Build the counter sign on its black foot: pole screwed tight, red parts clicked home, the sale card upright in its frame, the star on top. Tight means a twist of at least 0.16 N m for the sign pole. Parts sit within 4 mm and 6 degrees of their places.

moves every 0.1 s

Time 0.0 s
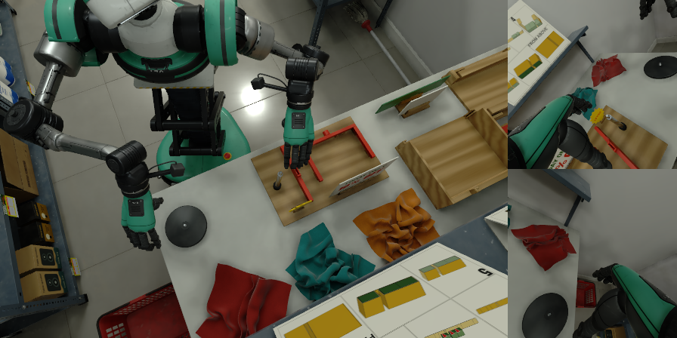C571 R440686278500600500501500400096t515488623i521606624m504606625r487607622l472604602e363660336 L525683331499600501500499600096t515512623i521394624m504394625r487393622l472396602e549693410

hold
B501495502
B504484506
R498500500 L498499500 B509469511
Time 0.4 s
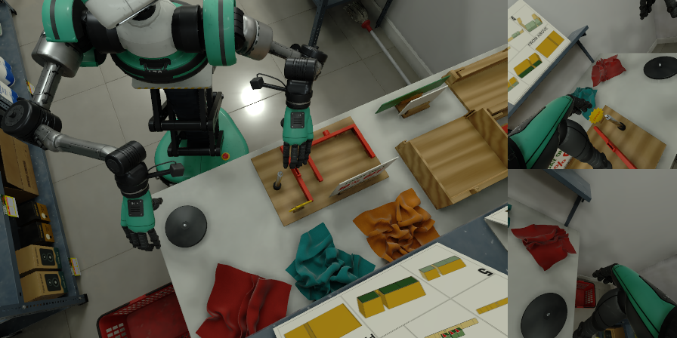C571 R440686278500600500502500400096t515488623i521606624m504606625r487607622l472604602e361660335 L525683331499600500499500600096t515512623i521394624m504394625r487393622l472396602e546693410

B512456516
B514448519
B515446520
B515450518
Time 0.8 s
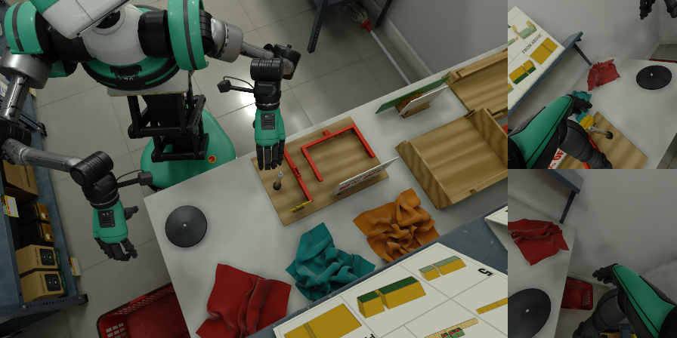C571 R423686272501600500508500400096t515488623i521606624m504606625r487607622l472604602e346660325 L505683330500600501494499600096t515512623i521394624m504394625r487393622l472396602e527693410

B512459515
B507473510
B503488505
hold
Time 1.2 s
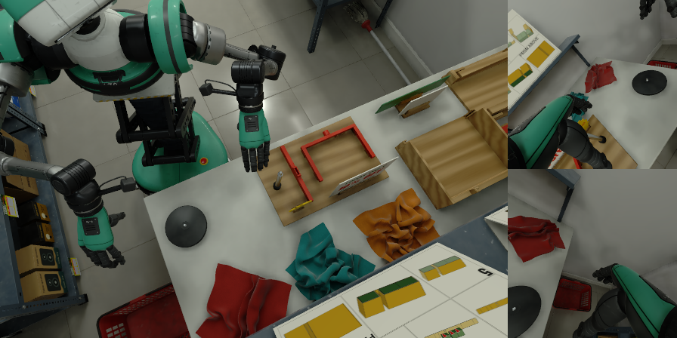C571 R417686268501600501510501401096t515488623i521606624m504606625r487607622l472604602e337660319 L497683328500600501491499600096t515512623i521394624m504394625r487393622l472396602e515693410

hold
hold
hold
hold
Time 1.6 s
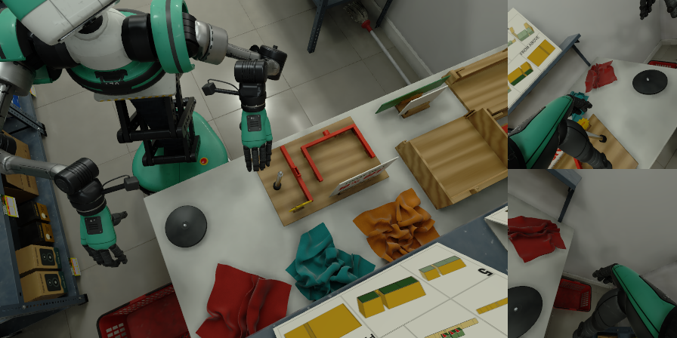C571 R418686269500600501510500401096t515488623i521606624m504606625r487607622l472604602e337660319 L498683329499600501491499600096t515512623i521394624m504394625r487393622l472396602e515693410

hold
hold
hold
hold
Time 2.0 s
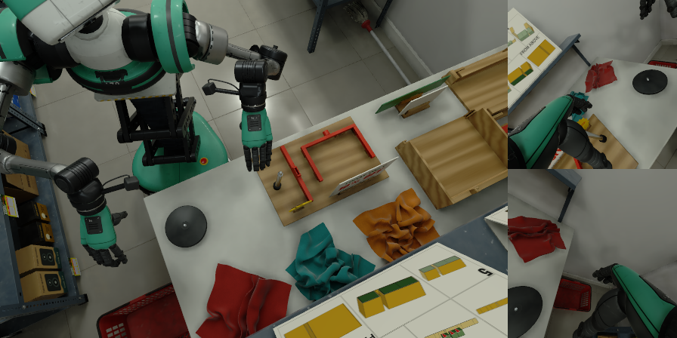C571 R419686269500600500510500401096t515488623i521606624m504606625r487607622l472604602e337660319 L499683329499600501491499600096t515512623i521394624m504394625r487393622l472396602e515693410

hold
hold
Li501500500r500511501l500502501
Li502500500m501500500r500542494l502524507
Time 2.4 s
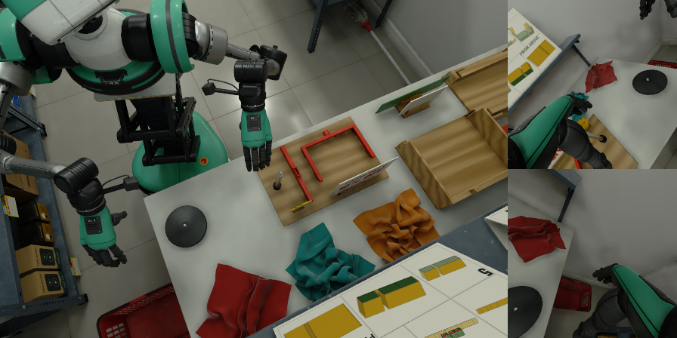C571 R419686269500600500510500401096t515488623i521606624m504606625r487607622l472604602e337660319 L499683329499600501491499600096t515512623i522395624m504394625r487400622l472397603e515693410

Lm502500500r502564467l506554496
Li502500500r503552448l507562468
Lr502524456l504538454
Ll502512463
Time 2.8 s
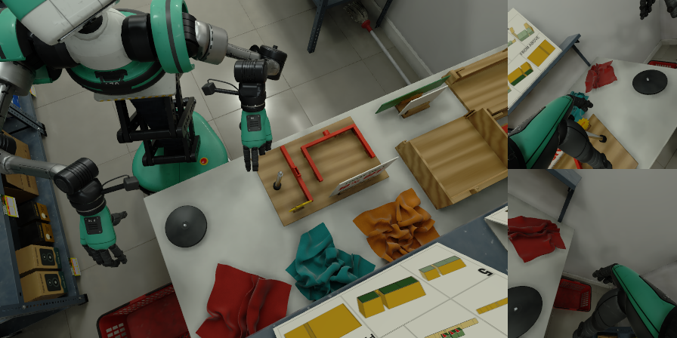C571 R419686269500600500510500401096t515488623i521606624m504606625r487607622l472604602e337660319 L499683329499600501491499600096t515512623i524395624m506394625r490461575l478462577e515693410

Lr500500495l500500484
Li500502501r500499495l501500494
R497499501498499498500 L502500499500499500500t500494501i500509501m500506500
R492499501496496495500 L506501497500497500500t500489501i500514501m500512500
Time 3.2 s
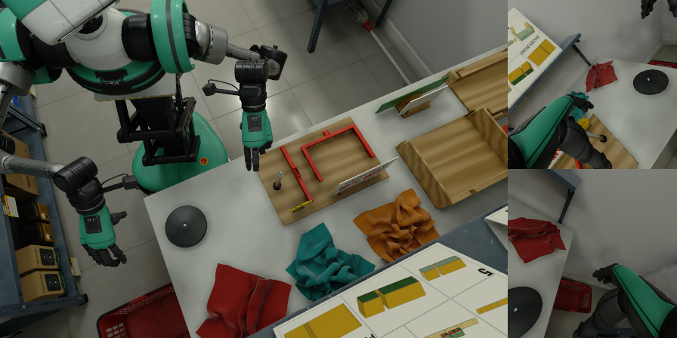C571 R418686269501600499511499401096t515488623i521606624m504606625r487607622l472604602e336660319 L499683329499600501491499600096t515511623i524398625m506395625r490460567l479461560e515693410

R483499500491492490500 L514503493500491500500t500489501i500512500m500512500r500500499
R474498501485487485500 L522506489500484500500t500487500i500510499m500512500
R465498502481483480500 L530511485500477499500t500487500i500511500m500512500
R460499503478480477500 L534515483499471499500t500487500i500512500m500512500
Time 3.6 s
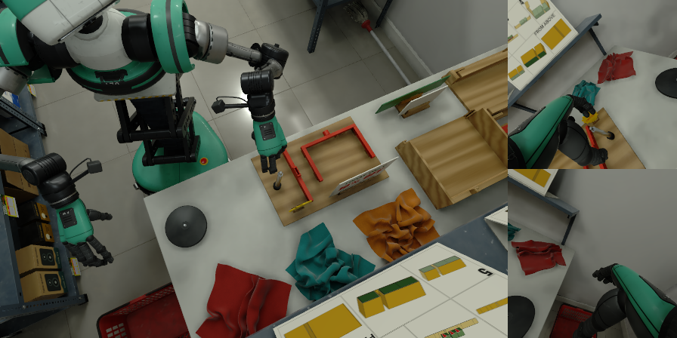C571 R408685269527594480527472408096t515488623i521606624m504606625r487607622l472604602e313668326 L510687323499600501465499594063t515493624i524416625m506413625r490460566l479461559e516691410

R457499502476479475500 L533519484499469499500t500489500i500506500m500512500
R458499503476478475500e435523561 L528522487499470499500t500496500i500505500m500505500
R460500502477479476500e452515556 L520520491499476499500t500497500m500504500
R464501501479481478500 L511515494499484499500
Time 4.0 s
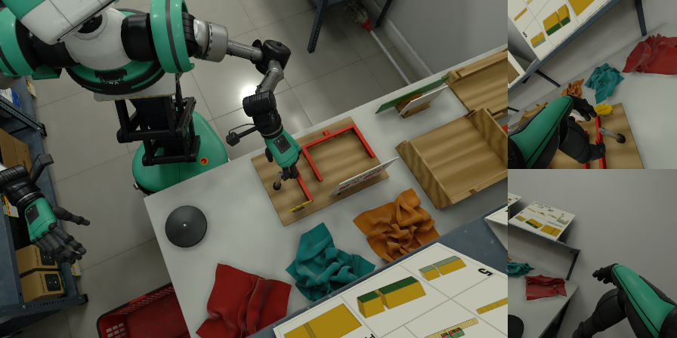C571 R394683269560572466535438430096t515488623i521606624m504606625r487607622l472604602e286677348 L519694319499600500435500576049t515486624i524422625m506421625r490460566l479461559e517689410

R470500499483486482500 L505509497500491499500t501488498i499506499m500507498r500500498l500499498
R479499498489491487500 Lt500498500i500501500m500501500r500500499l500499500
R489500499494495493500 Li500499500r500501500l500500501
R496500500498497497500 Lr500500501
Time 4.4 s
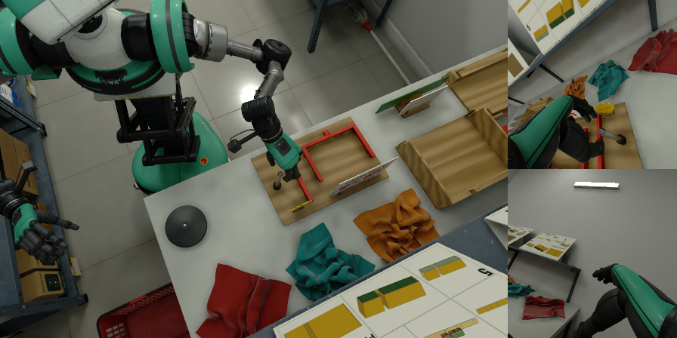C571 R386683269578552465531420448096t515488623i521606624m504606625r487607622l472604602e280672355 L521697318500600500429500570043t515482624i524424625m506424625r490460566l479461559e518688409

R499500500500499499500
hold
hold
L500502500
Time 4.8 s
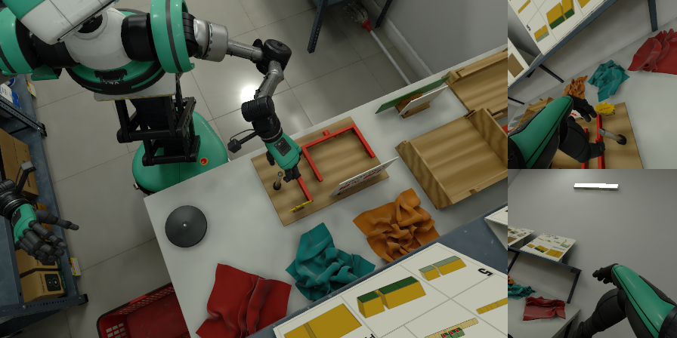C571 R386683269578552466531420448096t515488623i521606624m504606625r487607622l472604602e280671355 L521697318500600500429500570045t515483624i524423625m506423625r490460566l479461560e518688409

L500506499
L500512499
L500518499t500499500m500501500
L501522499t500494500i500505500m500505500
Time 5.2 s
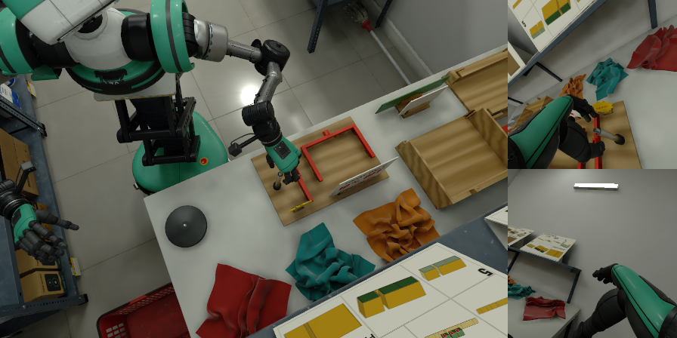C571 R386683269578552466531420448096t515488623i521606624m504606625r487607622l472604602e280671355 L521703317500600500429500570044t515483624i524423625m506424625r490460566l479461560e517690411

L501521499m500506500
L500517499t500490500i500510500m500510500
L499512500t500489500i500512500m500512500
L500506500t500489500i500512500m500512500
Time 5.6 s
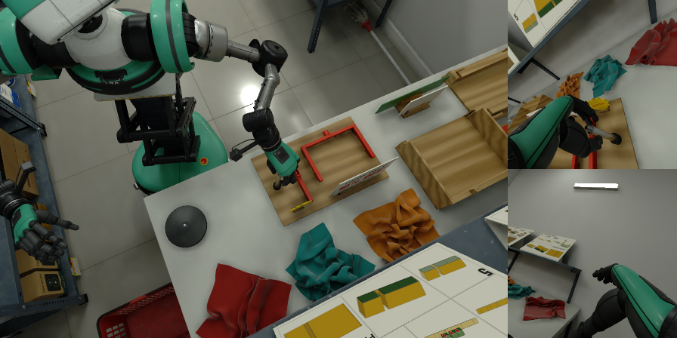C571 R386683269578552466531420448096t515488623i521606624m504606625r487607622l472604602e280671355 L521709317500600500429500570021t515471624i524435625m506436626r490460566l479461560e515693413

L500502500t500490500i500510500m500505500
Lt500497500i500505500m500505500
Lt500501500i500501500m500501500
Lt500497498i500501499m500504498r500500499l500500499
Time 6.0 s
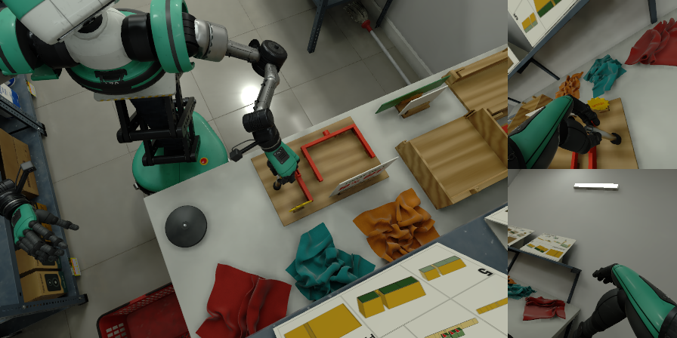C571 R386683269578552466531420448096t515488623i521606624m504606625r487607622l472604602e280671355 L521709317500600500429500570011t515467625i524442625m506440626r490460566l479461560e515693413

Lt501491497i499503498m500505497r500500497l501500497
Lt501489496i499504498m500505497
Lr500500497l501499497
Lt499492498m500506498r500500497l501500497
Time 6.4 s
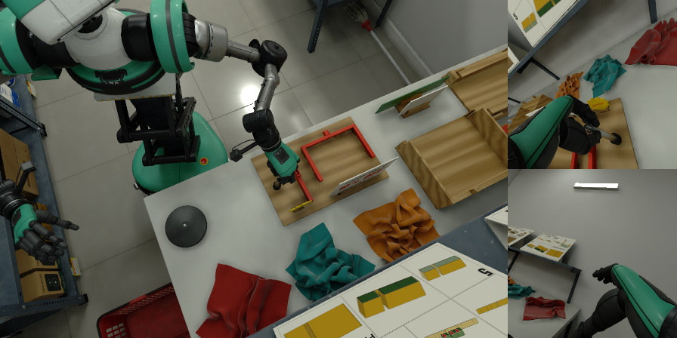C571 R386683269578552466531420448096t515488623i521606624m504606625r487607622l472604602e280671355 L521709317500600500429500570007t517464623i523445624m506440625r490460563l479461557e515693413

Lm500507497
L500498500t499495499m500507498r500500497l500500498
L500495500t498496499i500500501m500506498r500500497l500500498
L500488500m500505498l500499498
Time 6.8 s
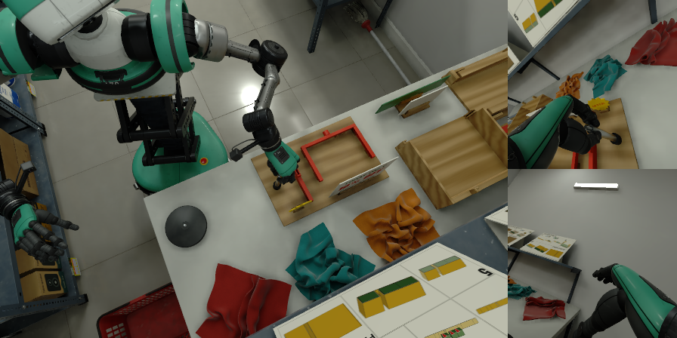C571 R386683269578552466531420448096t515488623i521606624m504606625r487607622l472604602e280671355 L521708317500600500429500570008t516465624i523445624m506440626r490460559l479461554e515693413

L500480501i500499500r500499498l500499498
L500477501t499494498i500501500m500506498e507490495
L500480500t499492498m500507498r500499498l500499499e507490496
L500487500500500501500t499491497i500502499m499507497r500499499l500499499e504493496
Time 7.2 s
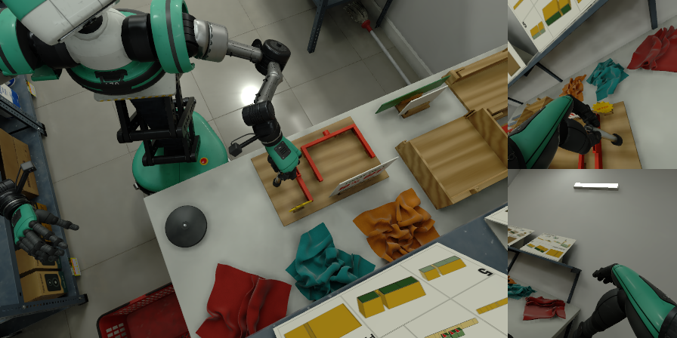C571 R386683269578552466531420448096t515488623i521606624m504606625r487607622l472604602e280672355 L521700317500600500429500570008t516465624i523445625m507440626r490459557l478459552e517689410

L500493500t500490497i500502499m499508497
Lr499499499l500499499
Lm500509496r499499499
hold
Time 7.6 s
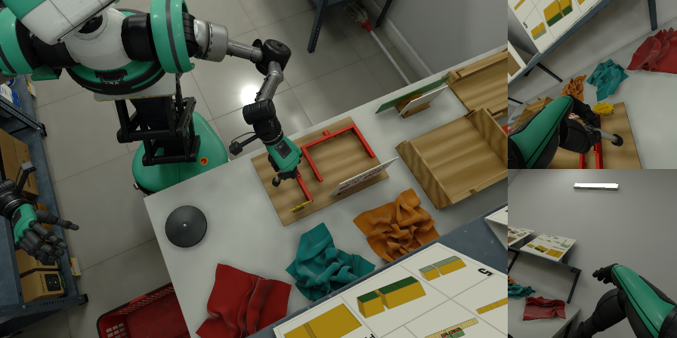C571 R386683269578552466531420448096t515488623i521606624m504606625r487607622l472604602e280671355 L521699317499600500429500570007t516465624i523446624m506440626r490458556l478458551e517688410

L499497497500499500500
L498493493500496500500
L495487485500493499500
L491483476499492499500
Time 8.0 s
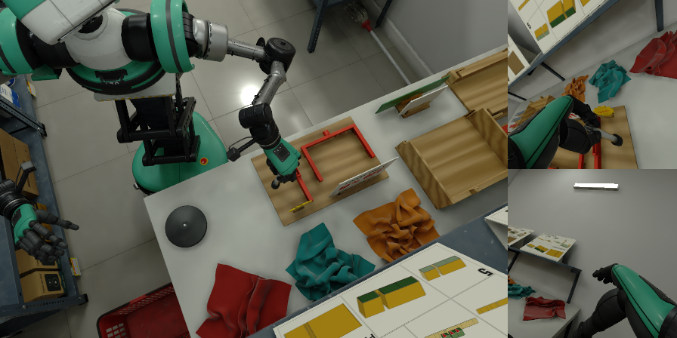C571 R386683269578552466531420448096t515488623i521606624m504606625r487607622l472604602e280671355 L519696313500600500425500566007t516465624i523446624m507440626r490458556l478458551e520683406

L491481474499491500500e515445477
L494485481500492500500e509458481
L497489487500493500500e502488482
L495492487499495501500e496513476
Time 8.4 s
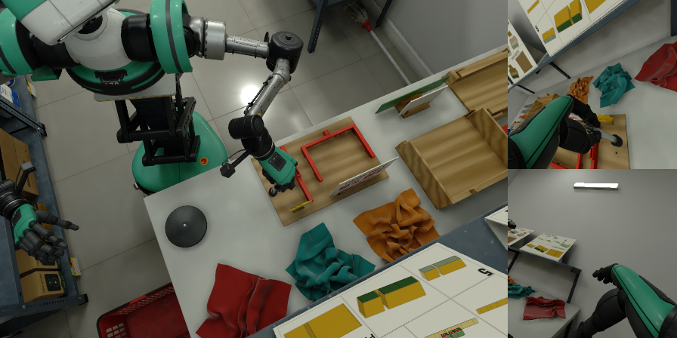C571 R386683269578552466531420448096t515488623i521606624m504606625r487607622l472604602e280672355 L517691305500600500418500557007t516465624i523446624m507440626r490458556l478458551e524668397

L493492486499496501500
L493492486500497500500
L493492486500496500500
L493491486500496500500
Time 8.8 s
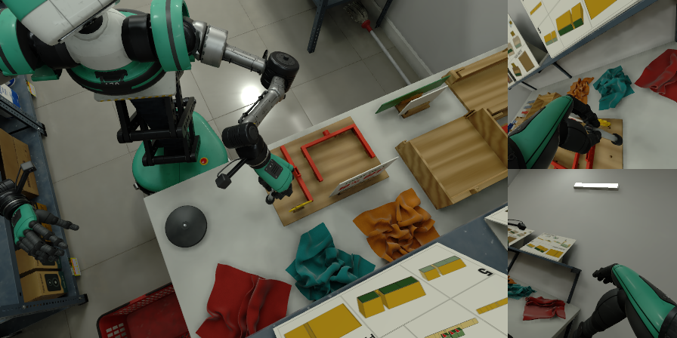C571 R386683269578552466531420448096t515488623i521606624m504606625r487607622l472604602e280672355 L514687299500600500415500552007t516465624i523446624m507440626r490458556l478458551e521675386

L487490481500495500500
L479488472500493500500e484498458
L471487466499491500500e487477458
L463488464499491499500e488461461
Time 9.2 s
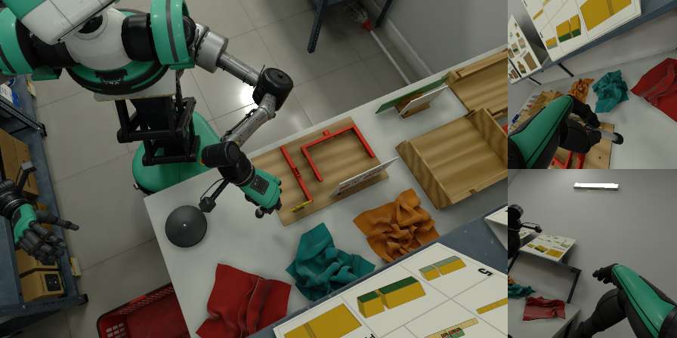C571 R386683269578552466531420448096t515488623i521606624m504606625r487607622l472604602e280671355 L504683287500600500410500543007t516465624i523446624m507440626r490458556l478458551e515673370

L455491466499492500500t498491497r500499499e483458460
L447495471499495500500e478463462
L441502478500497500500e475470466
L437510488e476478473
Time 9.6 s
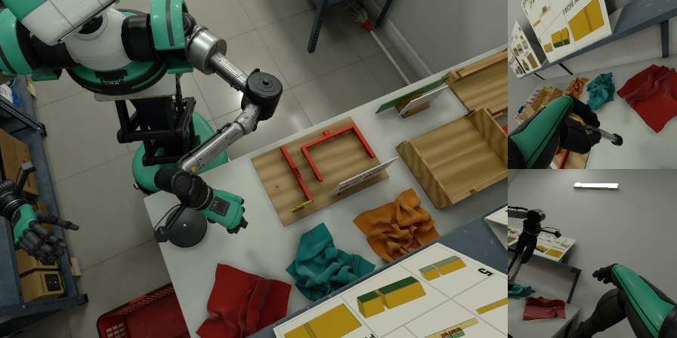C571 R386683269578552466531420448096t515488623i521606624m504606625r487607622l472604602e280672355 L485682276501600500407501537007t516465624i523446624m507440626r490457556l478458551e507658354

L436516497e476485476
L437522506499500501500e478490480
L440527512e478495482
L449527514e480497485
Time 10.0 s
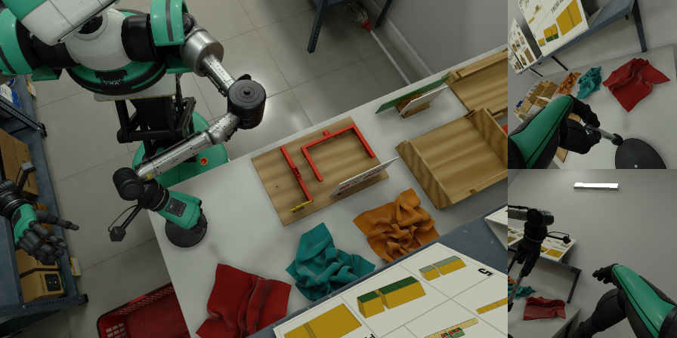C571 R386682269578552466531420448096t515488623i521606624m504606625r487607622l472604602e280672355 L456692278501600500407501536007t516465624i523446624m507440626r490457556l478458551e497653345

L460525515e483496488
L473520512e488493492
L483513508e493491496
L492507504i500500501m499510495e496493498
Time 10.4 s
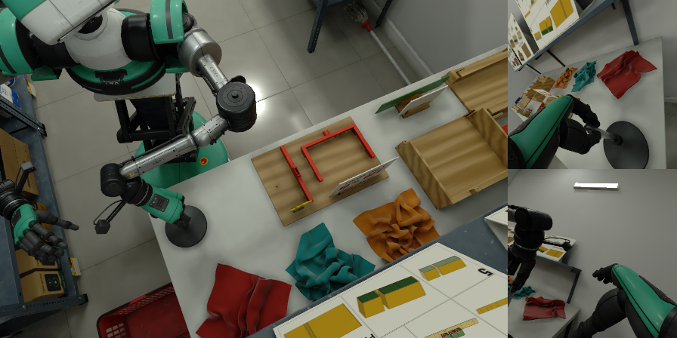C571 R386683269578552466531420448096t515488623i521606624m504606625r487607622l472604602e280671355 L446700283501600500407501536007t516465624i523446624m507440626r490457556l478458551e492651342

hold
hold
L500499500
hold
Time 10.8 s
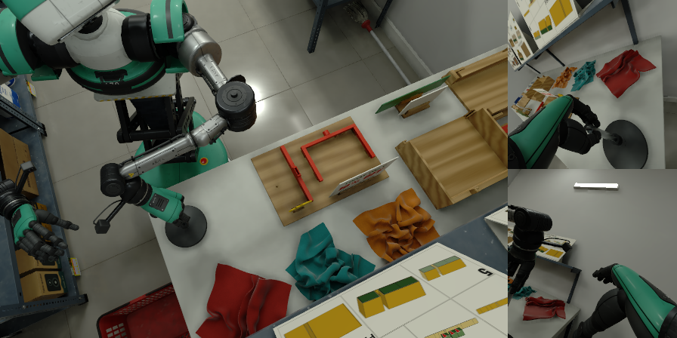C571 R386683269578552466531420448096t515488623i521606624m504606625r487607622l472604602e280671355 L445700283500600500407500536007t516465624i523446625m506441625r490457556l478458551e491650342

hold
L499501500
L499502500e499495500
L499503500e497492499
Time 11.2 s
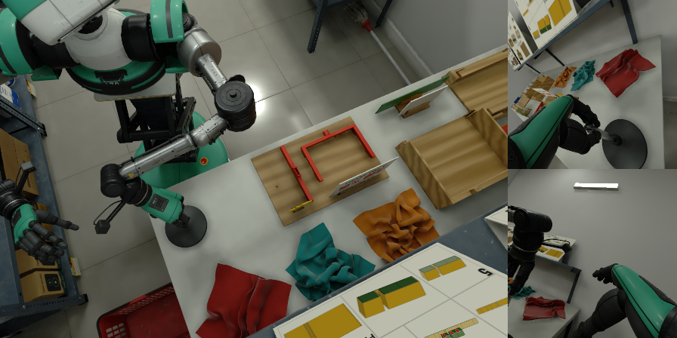C571 R386683269578552466531420448096t515488623i521606624m504606625r487607622l472604602e280671355 L445701283500600500407500536007t516465624i523446625m506441625r490457556l478458551e491649342

L499501500e497493499
Le498497499
L499500500
hold
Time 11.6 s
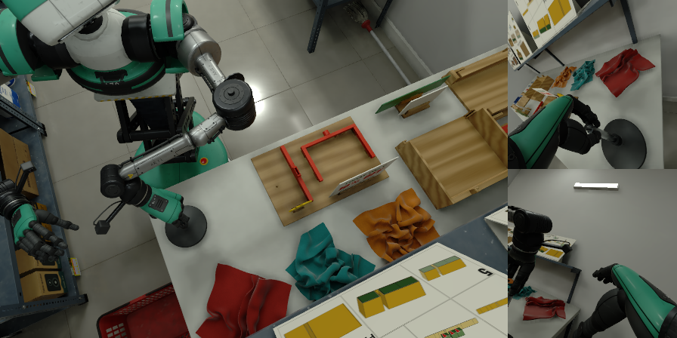C571 R386683269578552466531420448096t515488623i521606624m504606625r487607622l472604602e280672355 L445702283500600500407500536007t516465624i523446625m506441625r490457556l478458551e491648341

L500499500
hold
hold
L500499501
hold
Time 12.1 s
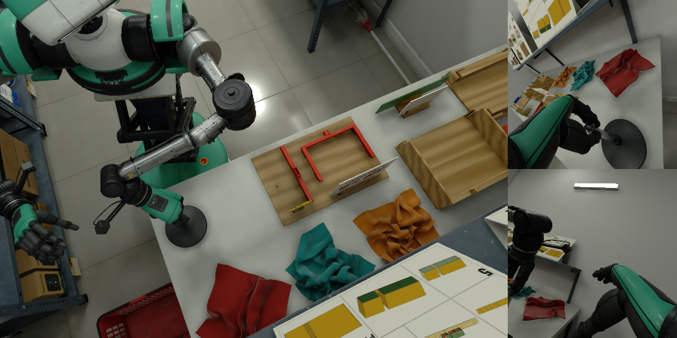C571 R386683269578552466531420448096t515488623i521606624m504606625r487607622l472604602e280672355 L445702283500600500407500536007t516465624i523446625m506441625r490457556l478458551e491648341

Li500501499m500509496
hold
hold
L501500500
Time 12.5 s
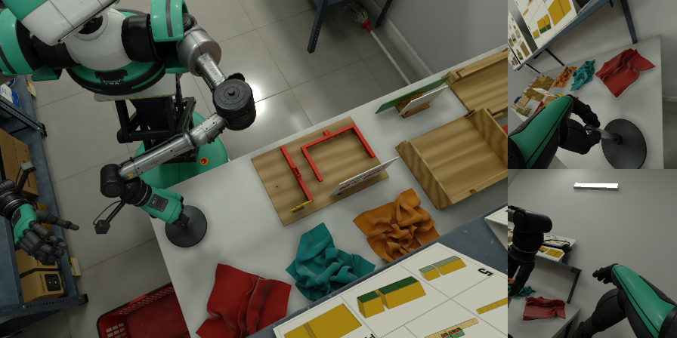C571 R386683269578552466531420448096t515488623i521606624m504606625r487607622l472604602e280672355 L445702283500600500407500536007t516465624i523446624m507441625r490457556l478458551e491648342

L501502501e500494501
L501504501e498493500
L500503500e498493500
L499504500e497495499
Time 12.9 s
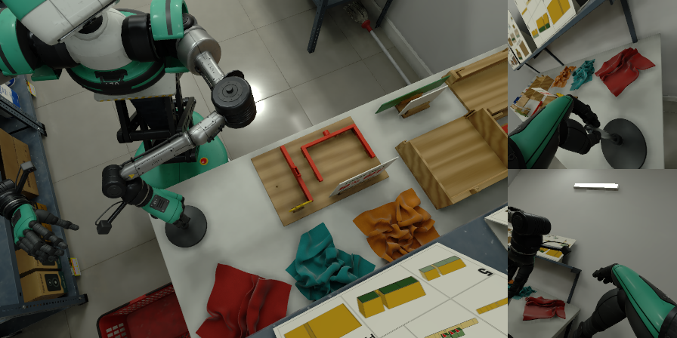C571 R386683269578552466531420448096t515488623i521606624m504606625r487607622l472604602e280671355 L445703283500600500407500536007t516465624i523446624m507441625r490457556l478458551e490646342

L500503500e498494500
hold
hold
hold
L500500501500501500500
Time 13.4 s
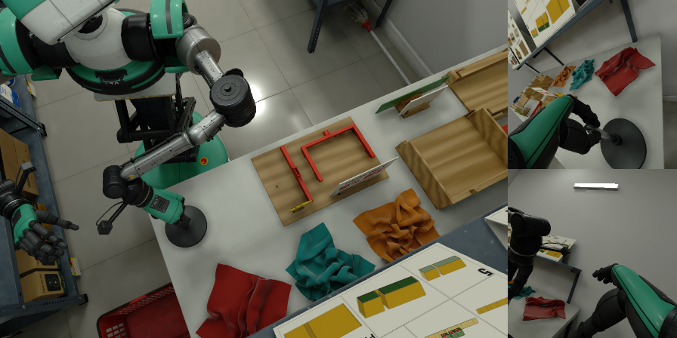C571 R386683269578552466531420448096t515488623i521606624m504606625r487607622l472604602e280671355 L445704283500600500407500536007t516465624i523446624m507441625r490457556l478458551e490644342

L500502501500504500500
L500505500500508500500
L499504500500516500500
L501502501500525499500
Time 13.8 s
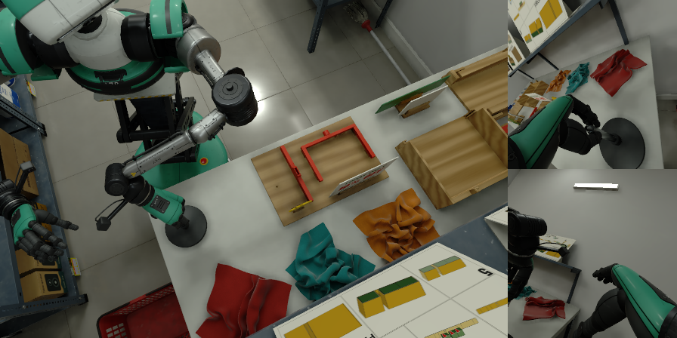C571 R385683269578552466530420448096t515488623i521606624m504606625r487607622l472604602e280671355 L444705283500600500412500548007t517466624i523446624m507443625r490457556l478458551e492644343

L501502502500538499500
L501502502500548500500
L501501503500554500500
L501501503500555500500
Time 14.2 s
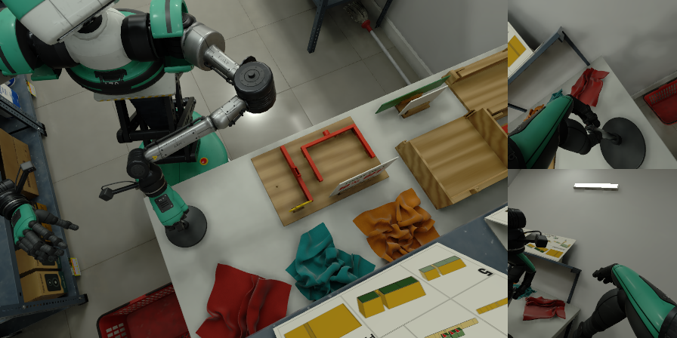C571 R385683269578552466531420448096t515488623i521606624m504606625r487607622l472604602e280671355 L444705283500600500457500590007t518466624i524446624m507443625r490457556l478458551e505646354

L501502503500555500500i499502499m499506497
L502502503500555500500
L502502504500555500500
L503501504500555501500t495492498i499504499
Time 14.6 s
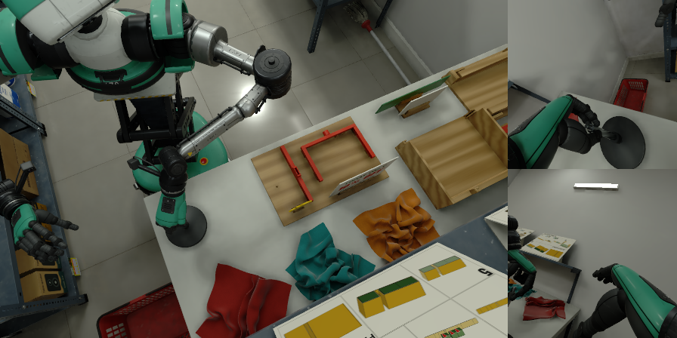C571 R385683269578552466531420448096t515488623i521606624m504606625r487607622l472604602e280671355 L444705284501600500533500594006t518464624i523444625m506441625r490457556l478458551e514650366

L504501503500555501500
L504502502500555501500
L504502502500555501500
L504502501500555501500
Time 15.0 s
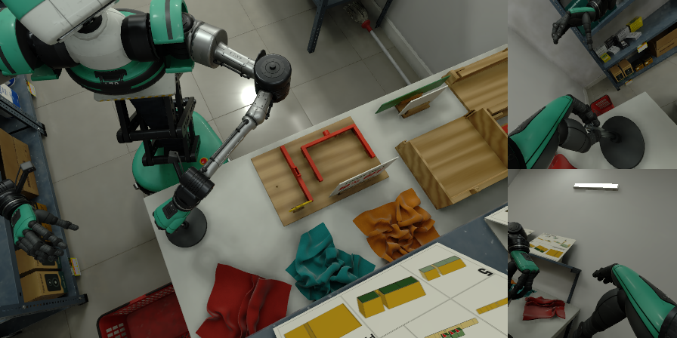C571 R385683269578552466531420448096t515488623i521606624m504606625r487607622l472604602e280671355 L445705285500600500590500544006t517463624i523444625m506440625r490457556l478458551e513654363

L504502501500555501500
L504502501501555501500
L504501500501556501500
L504501500501554500500
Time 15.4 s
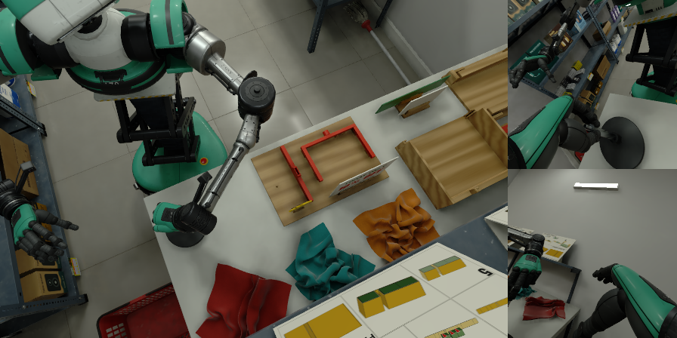C571 R385683269578552466531420448096t515488623i521606624m504606625r487607622l472604602e280671355 L445705285498600500594502467006t516463624i523446624m505439625r490457556l478458551e501659349

L503501500500544500500
L502500500500532500500
L502500500501518500500
hold
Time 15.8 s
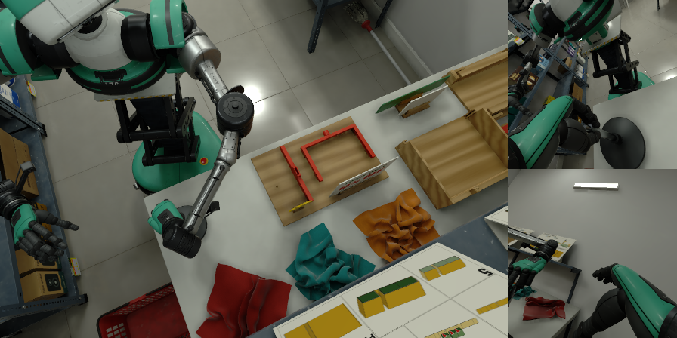C571 R385683269578552466531420448096t515488623i521606624m504606625r487607622l472604602e280671355 L446705284497600501568503427005t515463624i523447624m505439625r490457556l478458551e489659340

L501500501500501499500
hold
hold
L501501500500503498500t498495498i500500499m500508497
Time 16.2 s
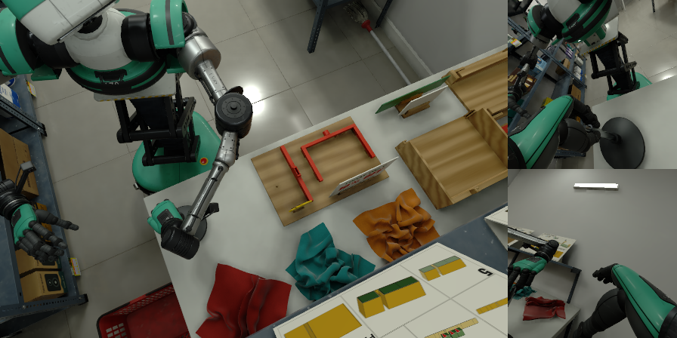C571 R386683269578552466531420448096t515488623i521606624m504606625r487607622l472604602e280671355 L446705284497600501567503426005t515464624i523447624m505439625r490457556l478458551e489659340

L501501500499505497500t499498499i500500499m500503499
L499502500499498497500t500501500i500499500m500499500
L498504500499487499500t500501500i500499501
L498504500500478500500t500502500i500498501m500498500e518500511
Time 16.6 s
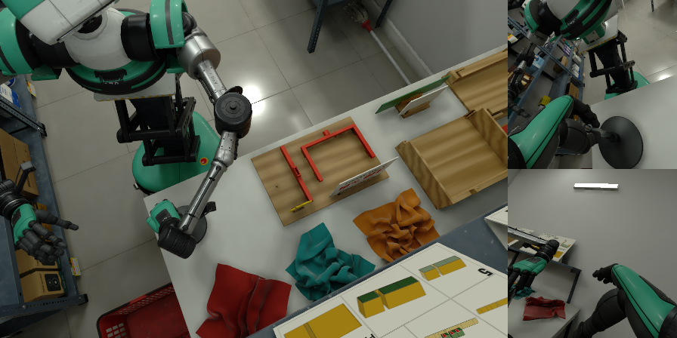C571 R385683269578552466531420448096t515488623i521606624m504606625r487607622l472604602e280671355 L445705284501600500568500426008t515465624i523447623m505438626r490457556l478458551e490659340

L499502500500471500500t500502500i500497500m500498500
L499500499500460500500t500506500i500492500m500494500r500501501l500501501
L500499500499449501500t500508500i501486501m500493500r500501502e539500533
L500499500499443501500i500485501m501495500r500500505l501502505
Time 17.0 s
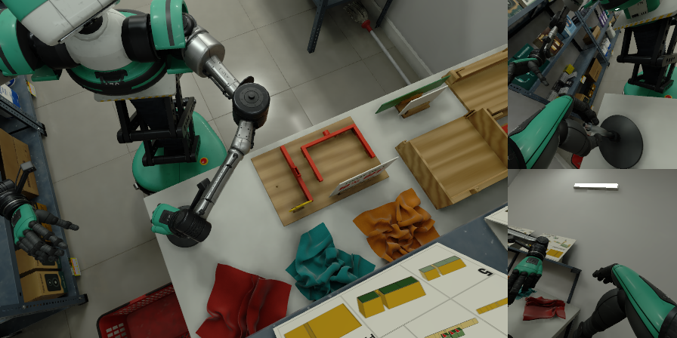C571 R386683269578552466531420448096t515488623i521606624m504606625r487607622l472604602e280672355 L445707284501600501597499476020t515471624i523438624m505433626r490458557l478459551e502659350

L501498501499443501500i500491501m501499500r500501504l501501504
L500499501499445501500i500499500r500501507l501501506e528491536
L499499500499448501500
L499499500499451501500r500501505l500501504
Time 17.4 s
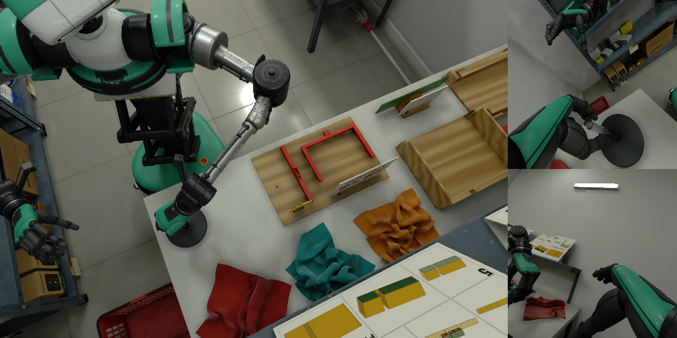C571 R386683269578552466531420448096t515488623i521606624m504606625r487607622l472604602e280672355 L445706284501600501589499545029t515474624i523430625m506431626r490459563l479460557e514656364

L499499500499453501500r500500502
L499499501499453501500r500500501
L500499500499452500500
L500499499499450500500
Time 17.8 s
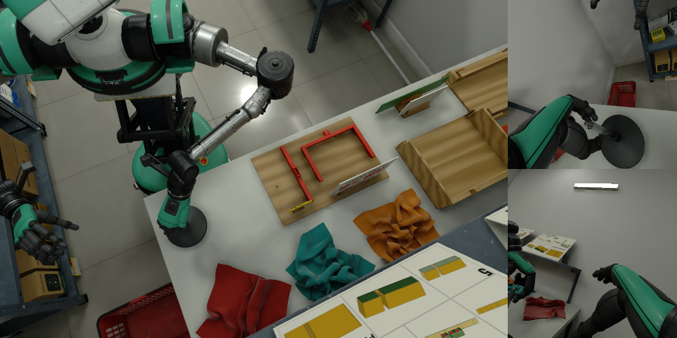C571 R386683269578552466531420448096t515488623i521606624m504606625r487607622l472604602e280672355 L445706284499600501541499591028t515474624i523431625m506431626r490460566l478461560e515653367

L500499499499447500500
L499499499500444499500e477496467
L499499499500442499500
L500498499500442499500e462495459
